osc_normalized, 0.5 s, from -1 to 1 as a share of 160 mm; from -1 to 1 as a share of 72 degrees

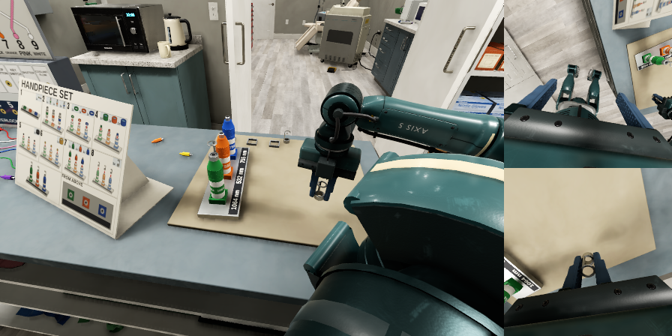R 236 -447 85, 0 0 -100, -94 -33 0, 21. L 352 7 401, 0 0 -100, 0 -100 0, 110. Base. Head -47 38. Camera 88 -63 455, 54 -58 -62, -73 -68 0

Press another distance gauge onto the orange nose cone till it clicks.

[0.624, 0.160, 0.294, 0.001, 0.000, -0.048, 1.00, 0.000, 0.000, 0.000, 0.000, 0.000, 0.000, -1.00, 0.000, 0.000, 0.000, 0.000, 0.000]
